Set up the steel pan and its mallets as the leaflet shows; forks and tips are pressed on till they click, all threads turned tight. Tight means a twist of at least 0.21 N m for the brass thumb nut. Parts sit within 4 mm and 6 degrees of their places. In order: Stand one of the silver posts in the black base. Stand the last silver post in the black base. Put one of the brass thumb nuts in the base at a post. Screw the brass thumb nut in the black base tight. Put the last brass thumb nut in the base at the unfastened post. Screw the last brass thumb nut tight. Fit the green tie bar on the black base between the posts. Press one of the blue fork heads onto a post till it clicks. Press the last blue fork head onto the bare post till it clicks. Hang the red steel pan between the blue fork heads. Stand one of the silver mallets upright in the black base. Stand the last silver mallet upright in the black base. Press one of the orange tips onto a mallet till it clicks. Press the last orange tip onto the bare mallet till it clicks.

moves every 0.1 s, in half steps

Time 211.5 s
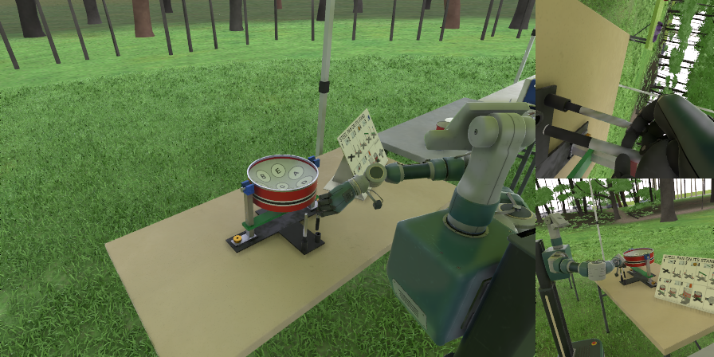C531 R538667476421549537458501409002t518534606i519555608m507545563r489543556l478542551e664629472

Rt500501499i501496498m500500501
R499500496500500500500m500500502r500499501l501499501
Rm500499503r500499502l501499502
R505500497495500497500
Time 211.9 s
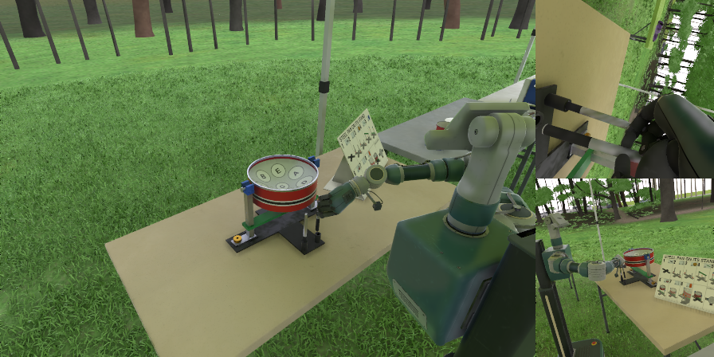C531 R538667476421549537458501409002t518534606i519555608m507545565r490542557l478541552e664629472

R509500496491500496500
R507500496493500496500
hold
hold
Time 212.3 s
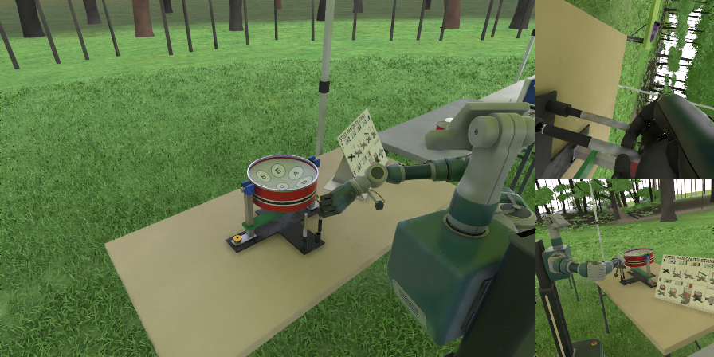C531 R539667475422552535458498409001t518534606i519555608m507544566r490542558l478541553e664629471

R499500498500500500500
hold
R498502500500500502500m500500501r500500501l501500501
R498506500499500504500e500512498
R499510498
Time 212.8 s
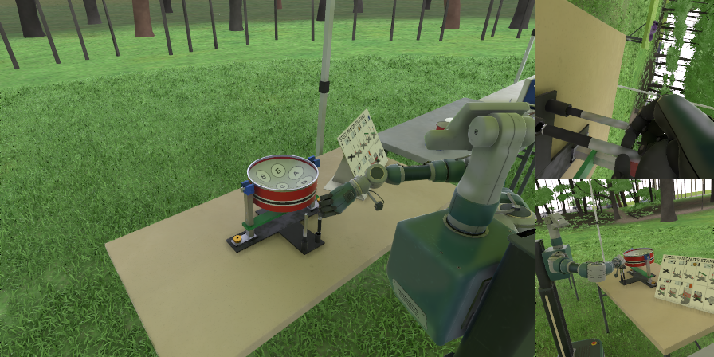C531 R539668476421551535458497409001t518534606i519555608m507544567r490542559l479541554e664630471

R499512498
R499512498
R499510498
R499510496
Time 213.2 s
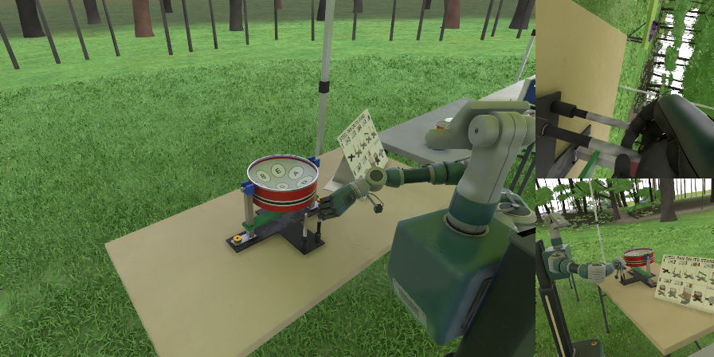C531 R539670476421551535458497409001t518534606i519555608m507544567r490542559l479541554e664632471

R499510498
R499506498
hold
hold
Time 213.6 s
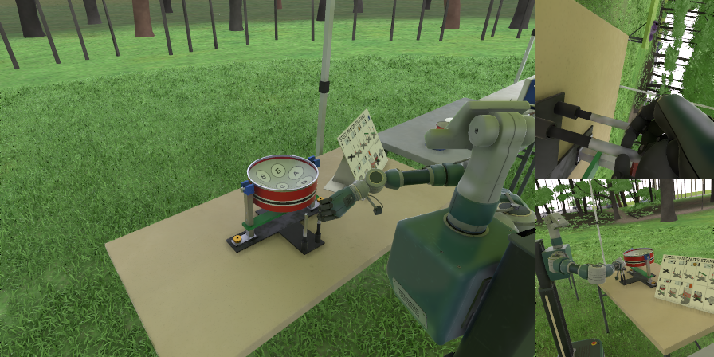C531 R539672476421551535458497409001t518534606i519555608m507544567r490542559l479541554e664633471

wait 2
R499510498
R499520498
R499524498
R499522498
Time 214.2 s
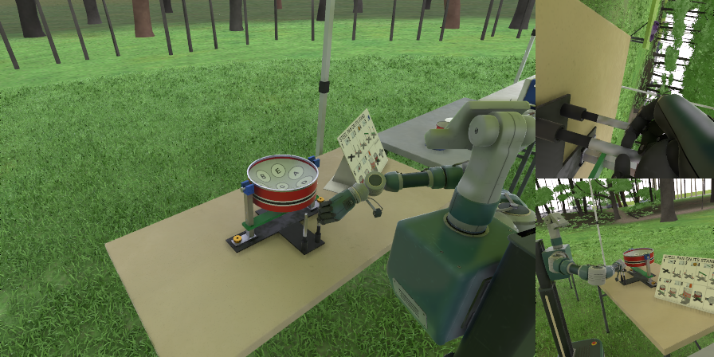C531 R539675476421551535458497409001t518534606i519555608m507544567r490542559l479541554e664635471

R499520496
R499514496
R499506498
R499502498
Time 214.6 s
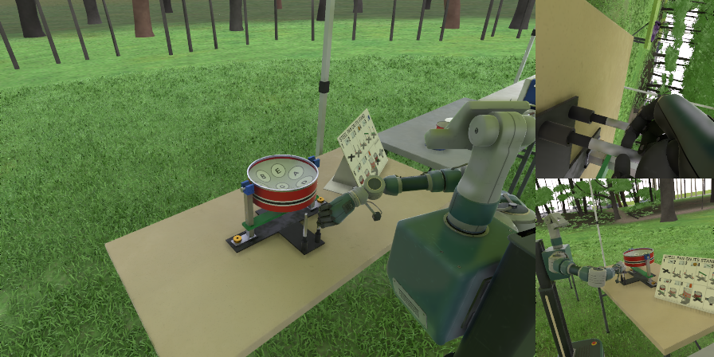C531 R539678476421551535458497409001t518534606i519555608m507544567r490542559l479541554e664637470

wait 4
R499500496
hold
hold
hold
Rt500500499i500498499
R501498496t501500500i500499500
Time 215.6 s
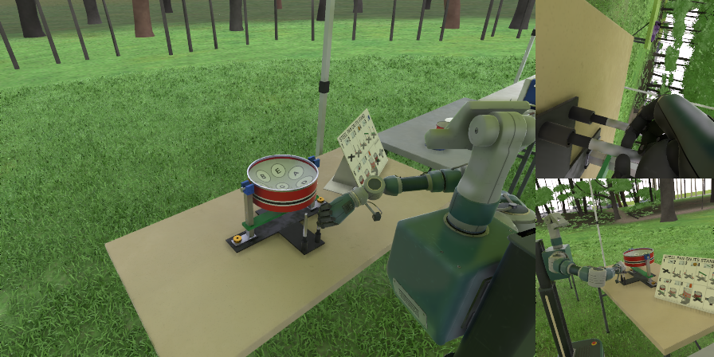C531 R539678475421551535458497409001t517534606i519555608m507544567r490542559l479541554e664637470

Rt500499500i500501500
Rt500498500i500502500
R500496498t500497500i500503499e502494500
R503492497t500497500i500503499
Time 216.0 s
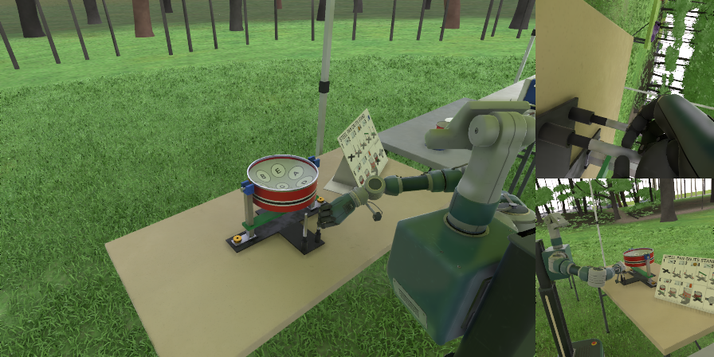C531 R539678475421551535458497409005t518531606i519557608m507544567r490542559l479541554e664637470

R508488494t499493501i499510500m500500503r500500502l500500502
R515484491t499489501i498514500m500500505r500498503
R524474487t498489500i498514500m499500506r500499504
R529464485t499494499r500498503l500500502
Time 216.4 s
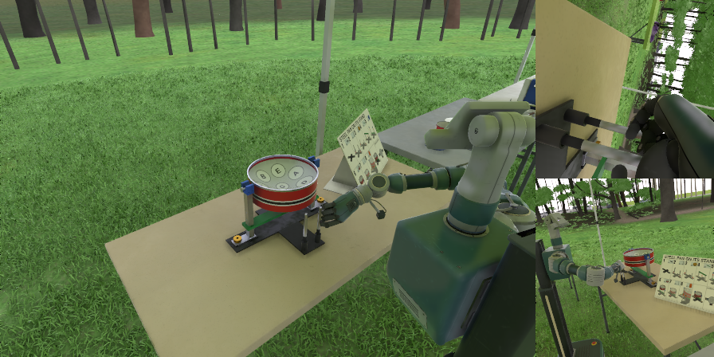C531 R543675474421551535458497409022t517521607i517571608m507544571r490541562l478541556e668634469

R529462485r500499503
R524470487m500500501r500500502l500500502
R513482491r500500502
hold
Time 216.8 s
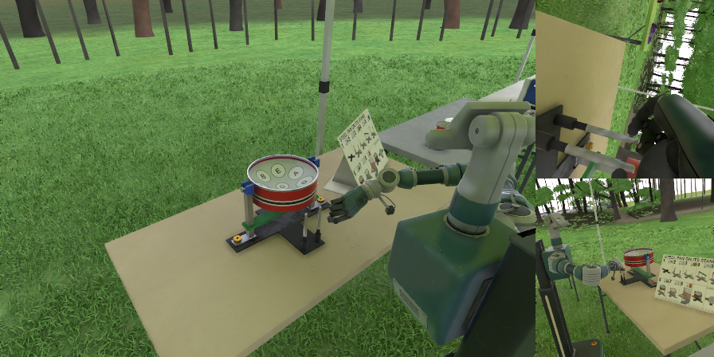C531 R548668472421551535458497409026t516519606i517575608m506544574r490540565l478540558e673631467

Rl500499501
hold
hold
Rl501500500
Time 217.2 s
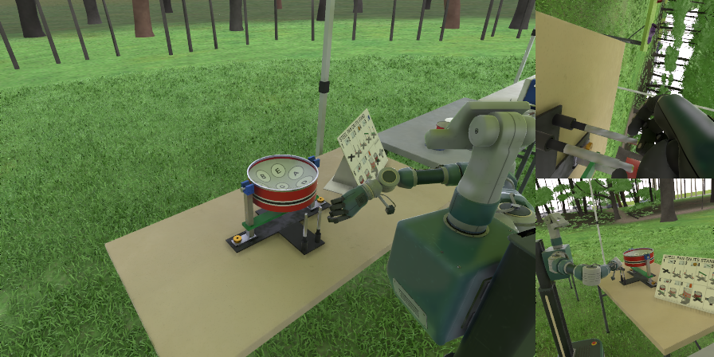C531 R548668472421551535458497409026t516519606i517575608m506544574r490540566l478540559e673631467

Rt501499504i500503505m500500504
Rt501492512i501512513m499503520
Rt503482516i503523516m499520540
Rt500473513i506525511m500553546l500499501
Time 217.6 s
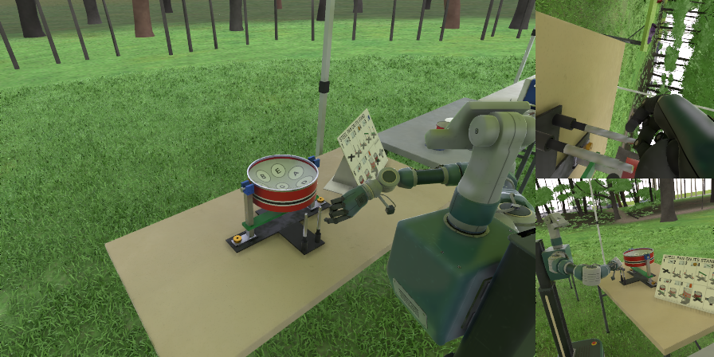C531 R548668472421551535458497409042t518511618i517588621m505546595r490540566l479540559e673631467

Rt498477505i506517503m501554530
Rt498487501m501542511
Rt498495499i502502500m501520500
hold
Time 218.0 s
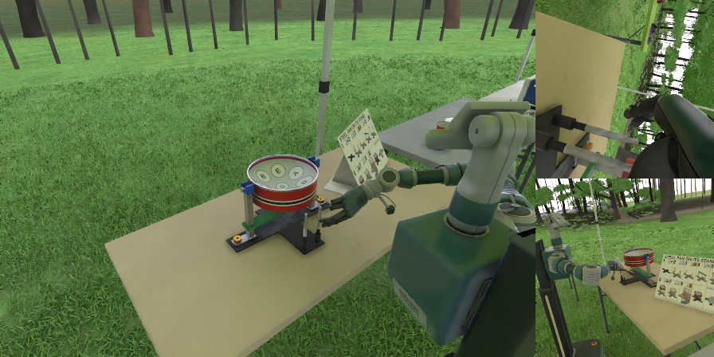C531 R548668472421551535458497409096t516488623i523605624m506603626r490540566l478539560e673631467

hold
hold
R499492498e500490500
R499480498e500478500
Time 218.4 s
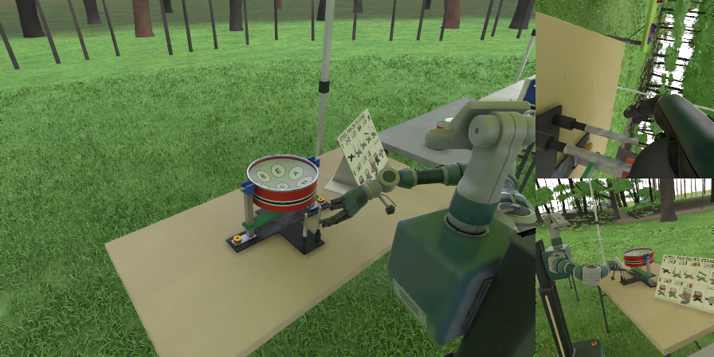C531 R548668472421551535458496409096t515488623i524605624m506607625r490540566l478539560e673630467

R499466498e502466499
R499454496e502458499
R499444498e502450499
R499442498e502450499
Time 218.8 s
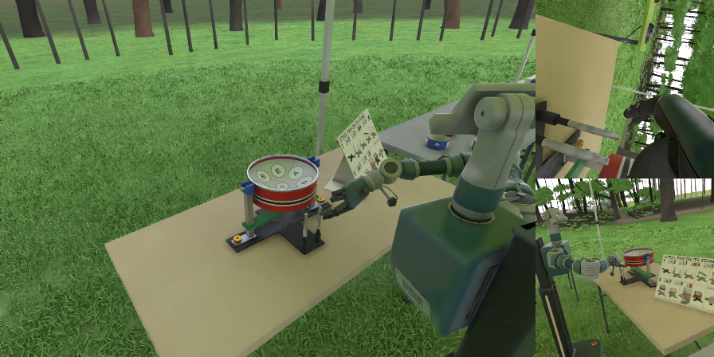C531 R548659472421551535458497409096t515488623i524605624m506607625r490540566l478539560e673621467

R499448498e502452499
R499452498e502454499
R499454498e502456499
R499452498e502456499
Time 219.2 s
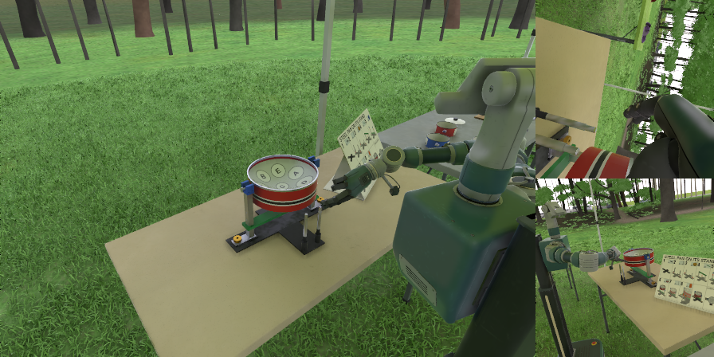C531 R548648472421551535458497409096t515488623i524605624m506607625r490540566l478539560e673610467

R499452496e502456499
R499456496e502458499
R499466498e500462498
R499480498e498476500
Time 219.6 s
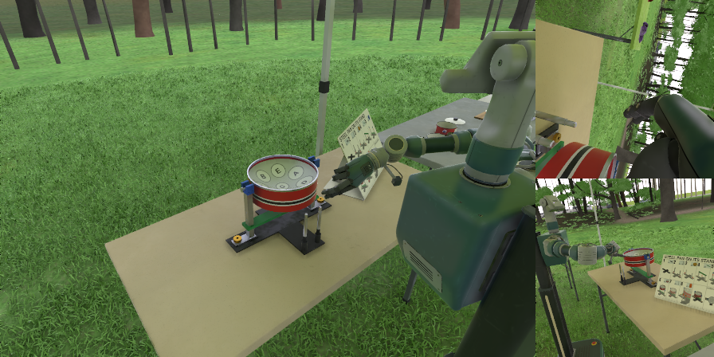C531 R548639472421551535458497409096t515488623i524605624m506607625r490540566l478539560e673601467

Re502494499
hold
hold
hold
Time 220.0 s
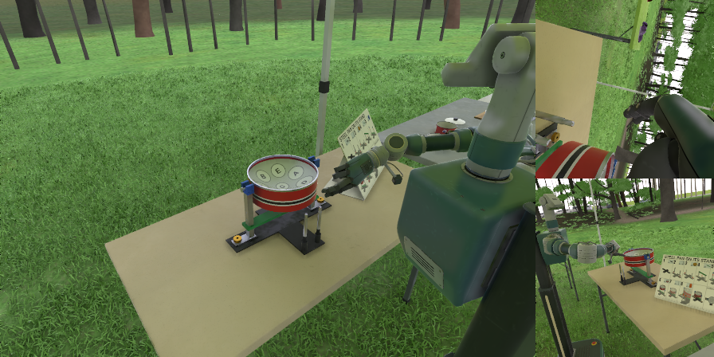C531 R548638472421551535458497409096t515488623i524605624m506607625r490540566l478539560e673600467

hold
R499476498t500504501i500493501m500495500
R498454500t500510501i500487501m500489500
R499446498502500500500t500512501i500486500m500488500e502468500
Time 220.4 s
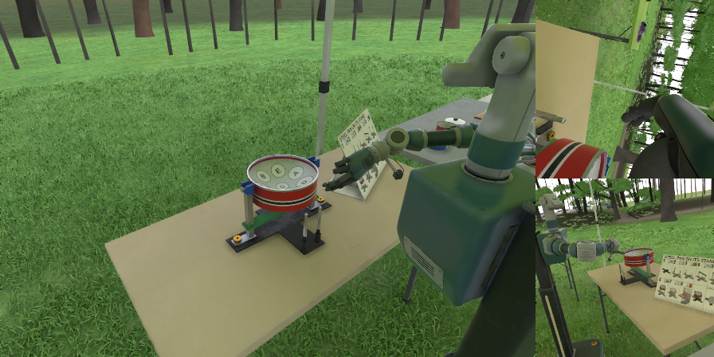C531 R548632472421551535458497409088t515495624i523595626m506599625r490540566l478539560e673598467

R497456497t500513500i500489500m500488500
R497474497t500512500i500489500m500488500
R499490498t500512500i500494500m500488500
Rt500507500i500495500m500489500
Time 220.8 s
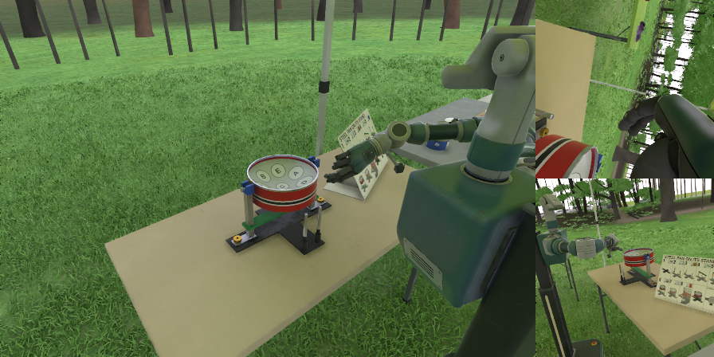C531 R548628472421550535458497409060t515510624i523584625m506584625r490540566l478539560e673594467

Rt500505500i500495500m500495500
Rt500499500i501500500m500500501
Rt500504500i500498500m500499500r500500499l500500499 B500500501
Rt500502500i500498500r500501500l501500500 B503498507
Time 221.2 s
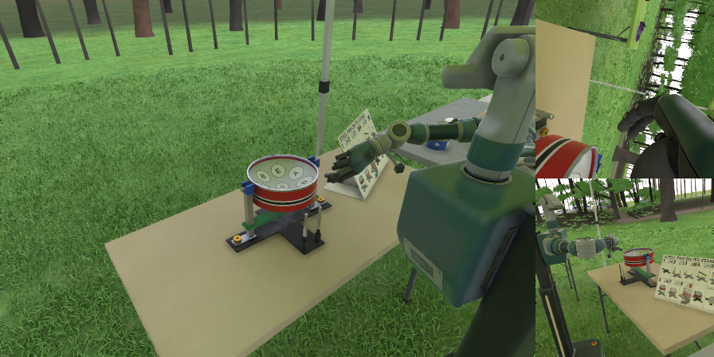C531 R547628472421550535458497409054t515512624i524581625m506581626r490540566l478539559e674594467

Ri500498500 B509494519
Rt500506499i500495499m500496499r500501499l500500499 B517490533
Rt500501500i500499500m500499500r500499500l500501500 B524486545
Rr500499500l500500501 B529483555
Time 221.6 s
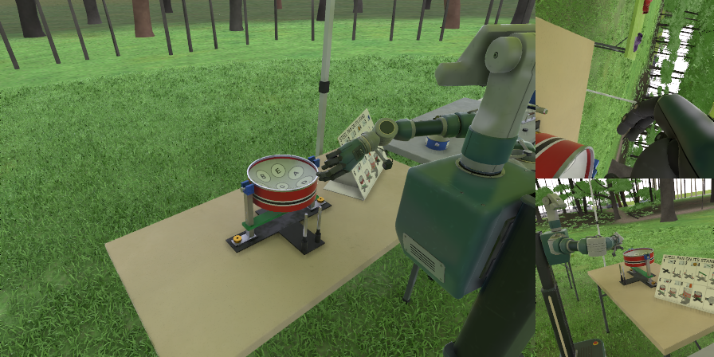C531 R539628474418550527468497405047t515516624i524578625m506578625r490540566l479539559e666594480

Ri500502500r500500501l500500501 B533481564
Ri500501500m500501500 B537479571
B540478576
B541477579
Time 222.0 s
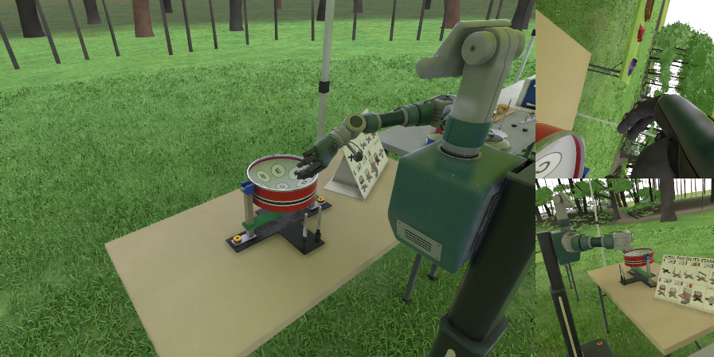C531 R519628477414550509488497401050t515515624i524579625m506579625r490540566l478539560e644594508

B541478579
B540478577
B538479573
B535480568
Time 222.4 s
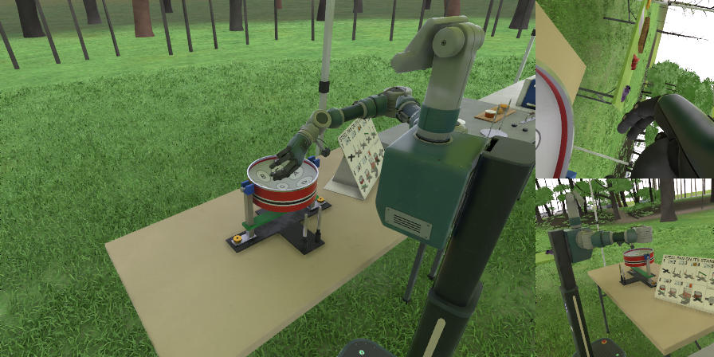C531 R499628476414550489510497401050t515515624i524579625m506579625r490540566l478539560e613594534

B531483559
B525485549
B519489538
B513492526
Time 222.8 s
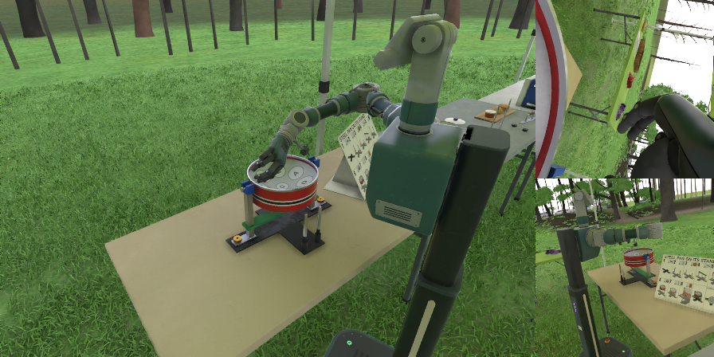C531 R487628472417551478524497403050t515515624i524579625m506579625r490540566l478539560e590594547

B506496512
hold
hold
hold
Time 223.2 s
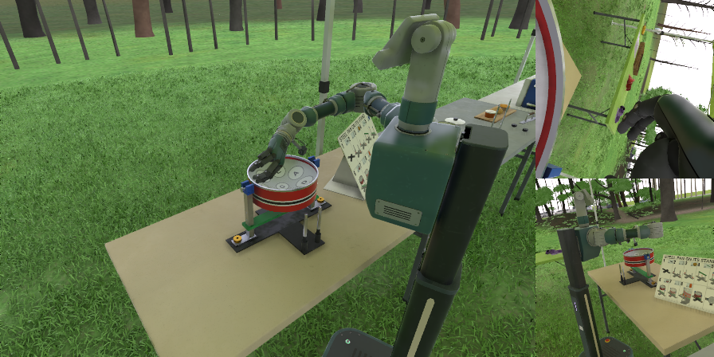C531 R486628472417550477525497403050t515515624i524579625m506579625r490540566l478539560e586594548

hold
hold
hold
hold
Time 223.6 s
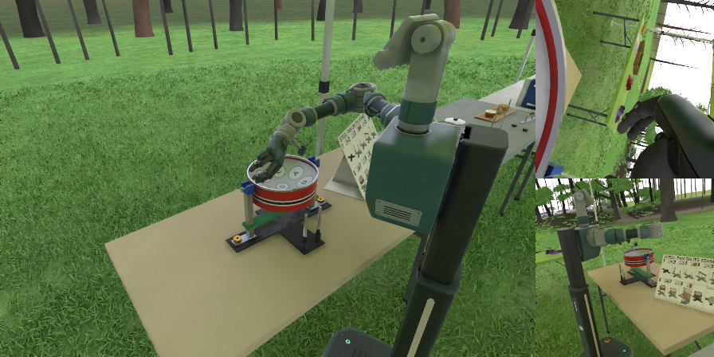C531 R486628472417550477525497403050t515515624i524579625m506579625r490540566l478539560e586594548

R502498525504516484500
R501496560506532467500
R501492595507544456500e524416496
R500494615504548452500e524424494
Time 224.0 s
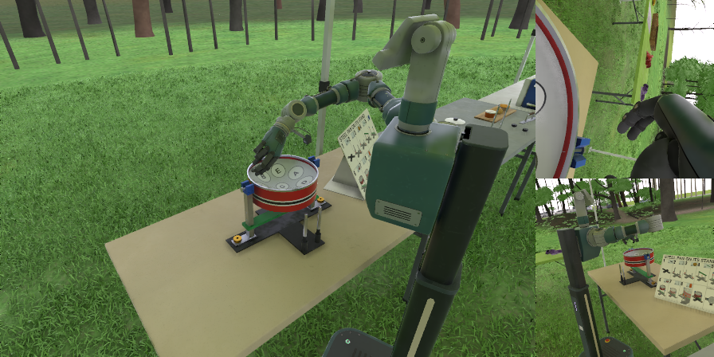C531 R486628488428569497501497400050t515515624i524579625m506579625r490540566l478539560e589583548

R497492627501550449500e517440492
R496494629496550450500e508460494
R496496629492550451500e498470493
R498496630487550451500e485478492
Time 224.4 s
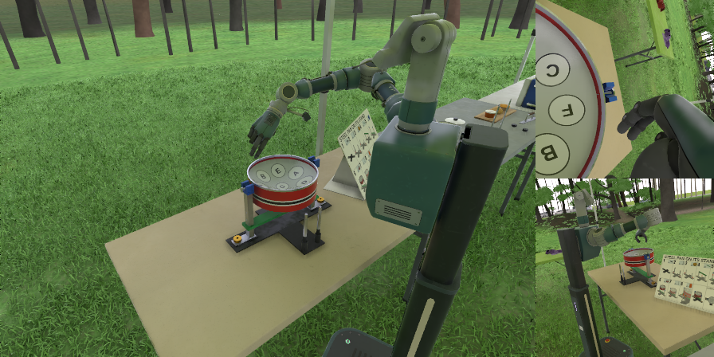C531 R487628516460591513465497406050t515515624i524579625m506579625r490540566l478539560e592573547

R497502627481550452500e475486492
R498514623478550455500e462504495
R496550606475548459500e454538501
R497588584474546463500
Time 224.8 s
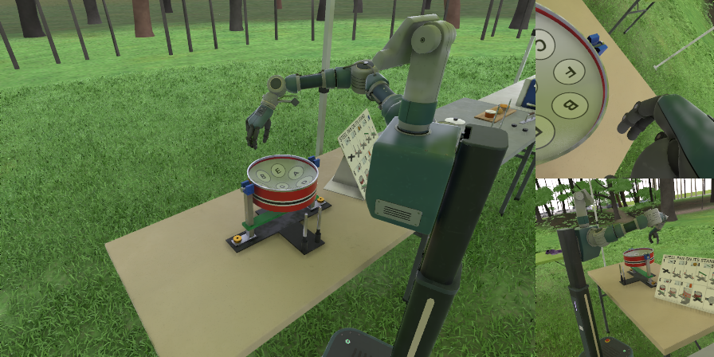C531 R488635540493600503434498425050t515515624i524579625m506579625r490540566l478539560e585574546

R498620555475540469500e454578503
R498630532475536475500
R500638515478530480500
R499638506482526483500
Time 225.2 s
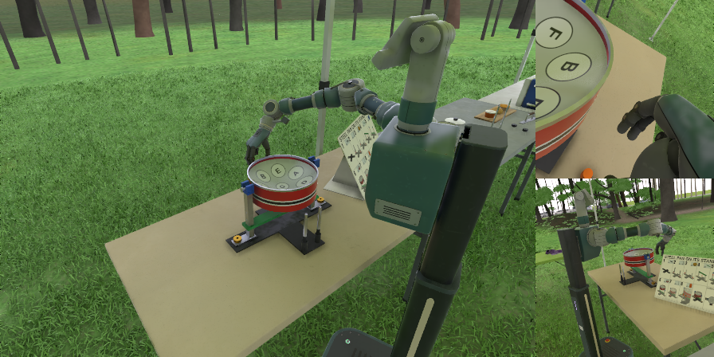C531 R488663547510598484417499444050t515515624i524579625m506579625r490540566l478539560e576591546

R500632500483522487500e469604484
R500620498486518490500
R502598499489514493500
R500570498494508499500e479562478
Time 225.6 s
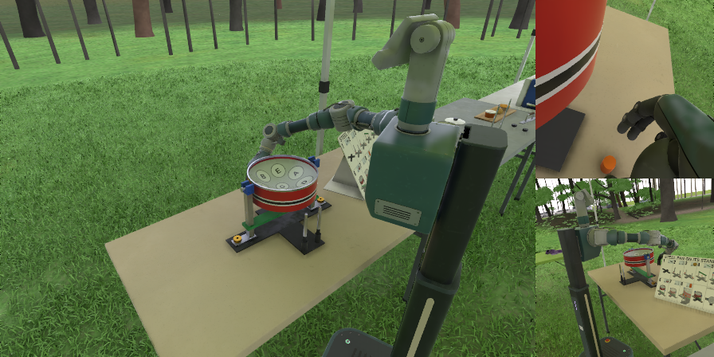C531 R488686547514595473411500454050t515515624i524579625m506579625r490540566l478539560e570609542

R501538496498504500500e489540485
hold
R500498498
hold
hold
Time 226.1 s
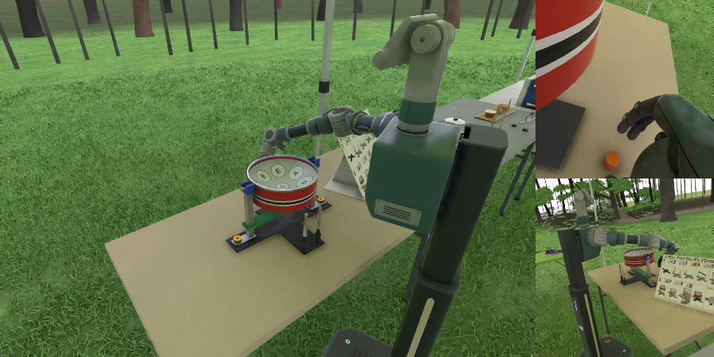C531 R488690547514595472411500455050t515515624i524579625m506579625r490540566l478539560e569614540

R498516491t500503500i500497500m500497500
R497532489t500505500i500495500m500495500
R497540489i500495500
R498534493501500502500t500504500i500495500m500495500
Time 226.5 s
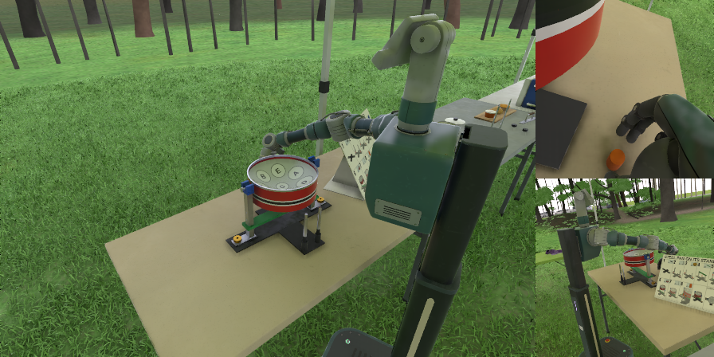C531 R487696546514595472411500455041t515519624i524575625m506575625r490540566l478539560e567618538

R501526496t500504500i500495500m500495500
R503516497t500504500i500495500m500495500
R501506496t500504500i500495500m500495500
Rt499504500i500495500m500495500
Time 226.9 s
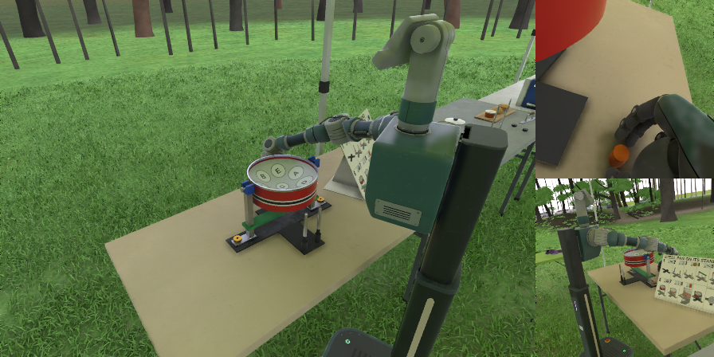C531 R487699546513595473411500455030t516523624i524568625m506569625r490540566l478539560e566621537

Rt499504500i500495500m500495500
Rt500505500i500495500m500495500
Rt500505500i500495500m500495500
Rt500505500i500495500m500495500
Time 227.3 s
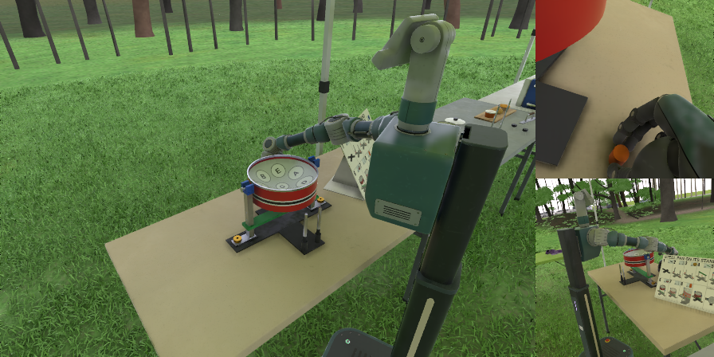C531 R487699546513595473411500455019t515529625i524562625m506562625r490540566l478539560e566621537

Rt500505500i500495500m500495500
Rt500505500i500495500m500495500
Rt500500499m500499500
Rt501509497i499497498m500497498r500500499l501500499
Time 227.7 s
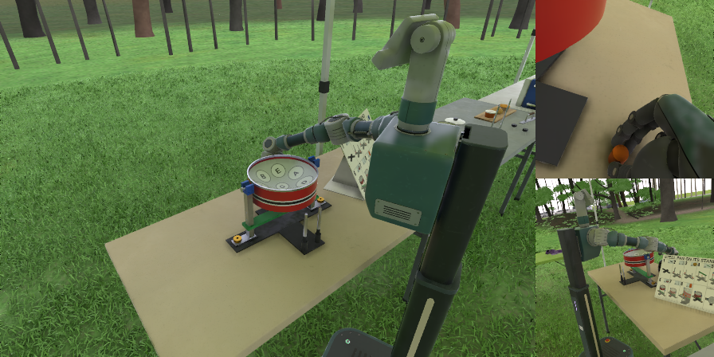C531 R487699546513595473411500455015t515530625i524559626m506560626r490540566l478539560e566621537

Rt502517494i498494497m500494496r500500497l501500497
Rt502524492i498491496m499491495
Rt502521493r500500497l501500497
Rm499490496r500500497l501500497
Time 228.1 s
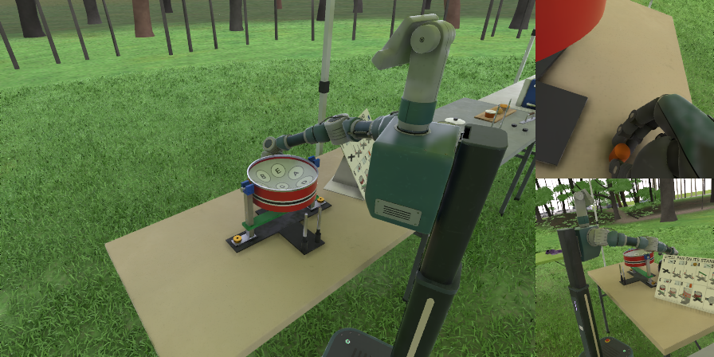C531 R487699546513595473411500455012t515533624i524559625m506560625r490540563l479539557e566621537

Ri498490496
Rr500500497l500500498
Rr500500497l500500498
hold
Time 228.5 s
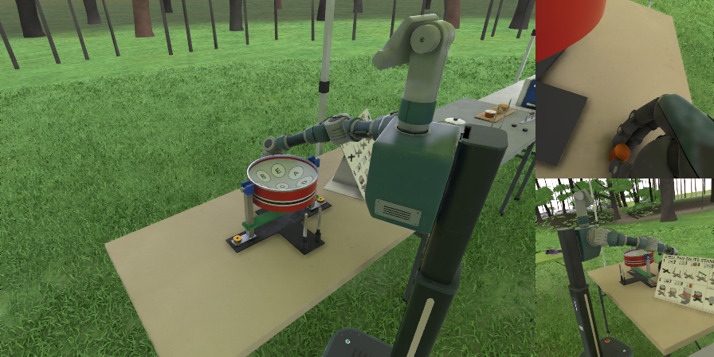C531 R487699546513595473411500455012t515533624i523559625m506559625r490540559l479539554e566621537

R503496497r500501497l500501498
hold
hold
hold
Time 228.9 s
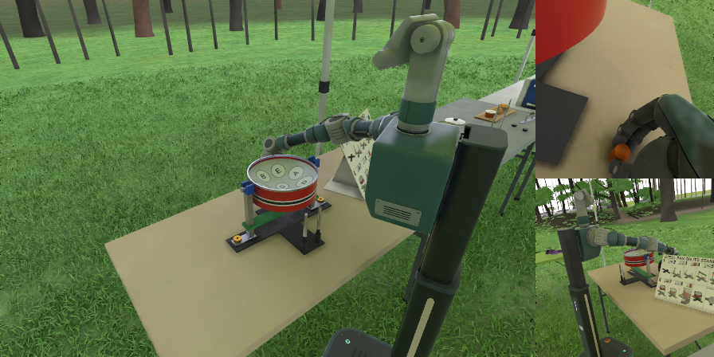C531 R488699546513595473411500455012t515533624i523559625m506559625r490541557l479540552e566620537

R500456498500494500500t501520493r500501499l500501499
R500412498500488500500e508450518
R500374498500478500500e497432520
R501364496500468500500r499501499l500501499e485434509
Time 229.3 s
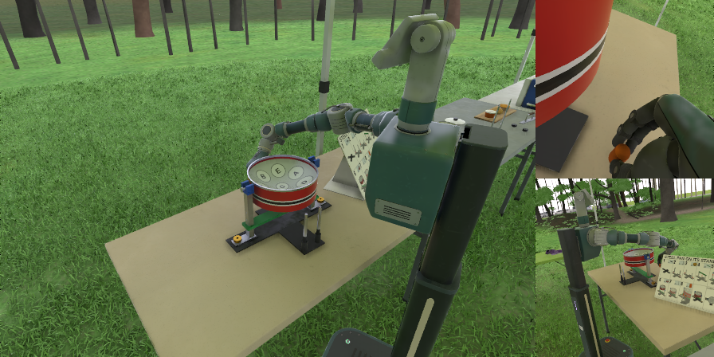C531 R488681546516595474416499445012t515533624i523559625m506559625r490542556l478541551e568611540

R497356495502462500500e473434499
R498354493502458500500e463440491
R499354489500456500500e455442480
R500356484498452500500e441440471
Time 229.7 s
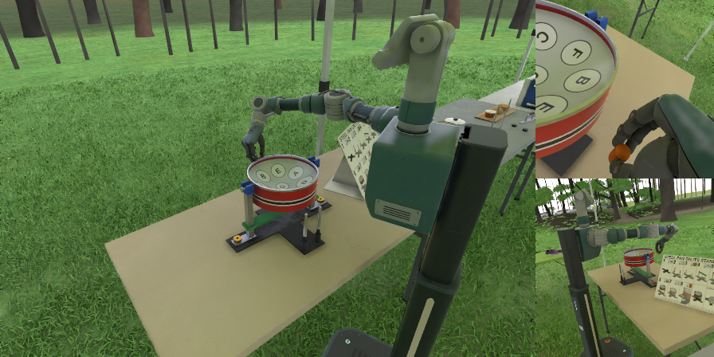C531 R487651545522596481437499423012t515533624i523559625m506559625r490542556l478542551e562598540

R498358475500446500500e431440456
R497364462500440500500e420442443
R497390439500434500500e424454440
R500420418498430501500e442464450
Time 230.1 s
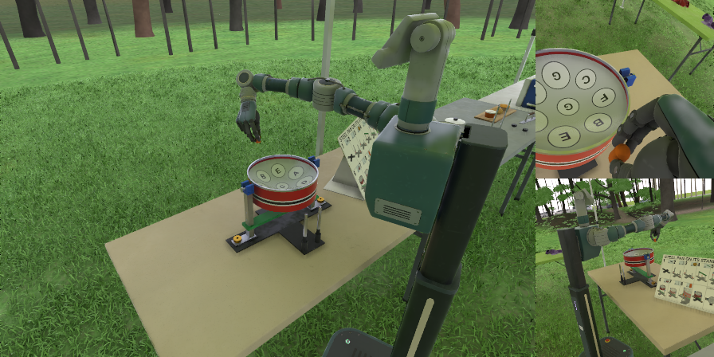C531 R486626537527596493476499403012t515533624i523559625m506559625r490542556l478542551e549585531

R508458401498428500500e469478469
R521484394498428501500e490484489
R536500391498428501500e504488501
R548500392498428501500e507488504
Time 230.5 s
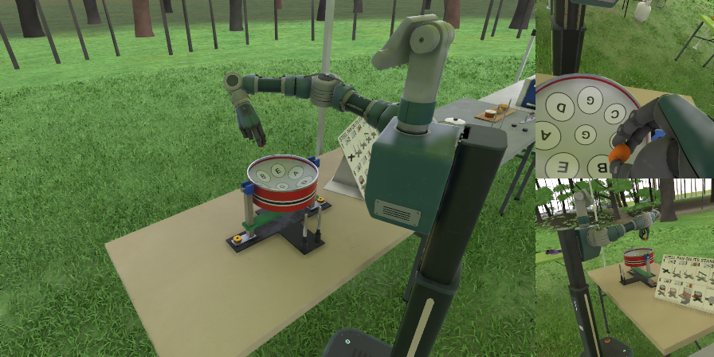C531 R491622516526596506528499404012t515533624i523559625m506559625r490542556l478542551e548580528

R557500395498430501500e507492506
R564500394498430501500e503492503
R570500396496430499500e501474494
R573500397496430499500e497462487
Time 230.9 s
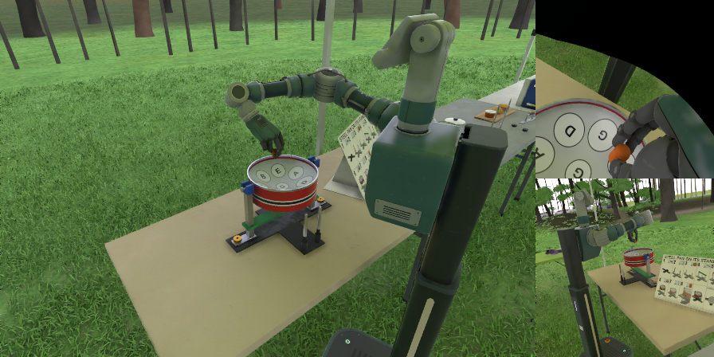C531 R504622496519597517572498431012t515533624i523559625m506559625r490542556l478542551e549576529

R577502400496430499500e491452477
R578508402496428499500e486456472
R577518408496428499500e478460464
R572532413496430499500e469478459
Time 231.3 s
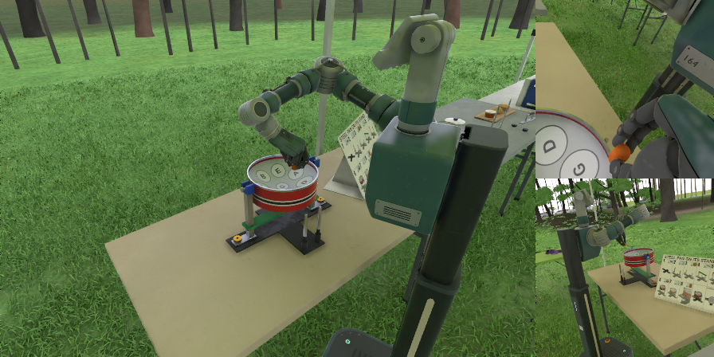C531 R519625476508597523597498476012t515533624i523559625m506559625r490542556l478542551e547567523

R562556425496430499500e457504456
R551582439497432497500e449534458
R530602462497444497500e451554465
R515610483496458499500e461562474
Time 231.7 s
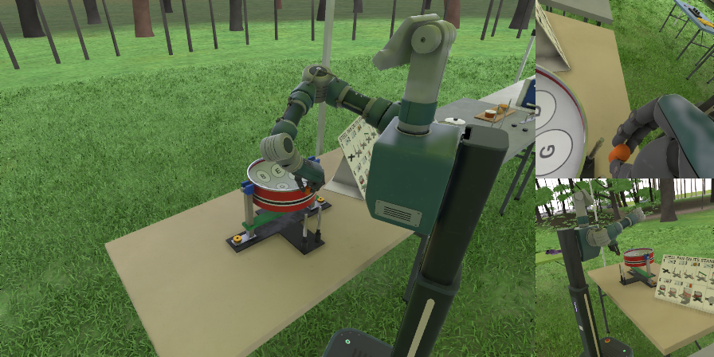C531 R527643466498597523598497521012t514533624i523559625m506559625r490542556l478542551e537571515

R506598493498474500500
R503574497498486500500
R501540496
hold
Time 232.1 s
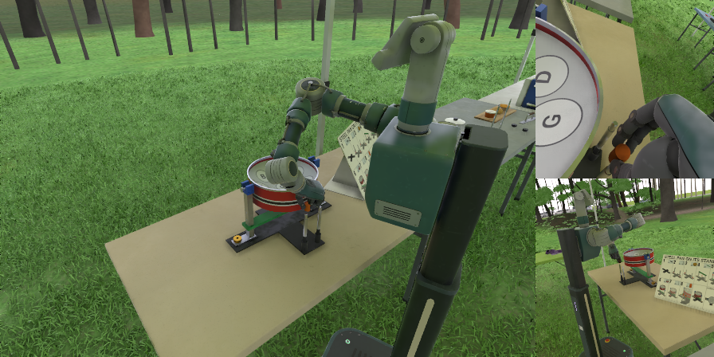C531 R528656466497597522595496530012t514533624i523559625m506559625r490542556l478542551e533581512

hold
hold
R498504493500500502500
R496510491
R496514491
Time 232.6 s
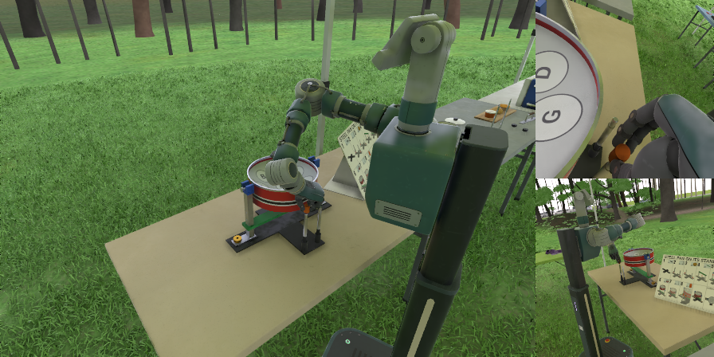C531 R527657465496598522595497530012t514533624i523559625m506559625r490542556l478542551e532582512

R499512496
R500512498m500490495r500501500
R500510498
R501510496
